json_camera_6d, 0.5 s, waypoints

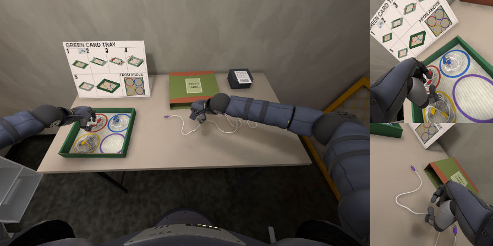R 59 -21 741, 0 59 81, -51 -69 50, 4, tips 17 33 106, 18 61 108, 7 43 74, -10 40 66, -21 39 59. L -415 6 692, 0 58 81, 3 81 -58, 9, tips 17 -29 106, 18 -63 108, 6 -43 74, -10 -40 66, -22 -39 59. Base. Head 0 54. Camera 1460, 0 -58 -81
{"right": {"position": [0.059, -0.021, 0.741], "rotation": [-0.858, 0.415, -0.303, -0.514, -0.695, 0.503], "gripper": 0.004, "thumb": [0.017, 0.033, 0.106], "index": [0.018, 0.061, 0.108], "middle": [0.007, 0.043, 0.074], "ring": [-0.010, 0.040, 0.066], "little": [-0.021, 0.039, 0.059]}, "left": {"position": [-0.415, 0.006, 0.692], "rotation": [0.999, -0.025, 0.019, 0.032, 0.814, -0.580], "gripper": 0.009, "thumb": [0.017, -0.029, 0.106], "index": [0.018, -0.063, 0.108], "middle": [0.006, -0.043, 0.074], "ring": [-0.010, -0.040, 0.066], "little": [-0.022, -0.039, 0.059]}, "base": [0.000, 0.000, 0.000], "head": [0.000, 0.948]}

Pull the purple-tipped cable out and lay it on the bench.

{"right": {"position": [-0.047, -0.056, 0.804], "rotation": [-0.992, 0.101, -0.072, -0.124, -0.803, 0.583], "gripper": 0.004, "thumb": [0.017, 0.033, 0.106], "index": [0.018, 0.061, 0.108], "middle": [0.007, 0.043, 0.074], "ring": [-0.011, 0.040, 0.066], "little": [-0.021, 0.039, 0.059]}, "left": {"position": [-0.415, 0.006, 0.693], "rotation": [0.999, -0.026, 0.021, 0.033, 0.811, -0.584], "gripper": 0.005, "thumb": [0.017, -0.032, 0.106], "index": [0.018, -0.062, 0.108], "middle": [0.005, -0.043, 0.074], "ring": [-0.010, -0.041, 0.066], "little": [-0.021, -0.039, 0.059]}, "base": [0.000, 0.000, 0.000], "head": [0.001, 0.948]}
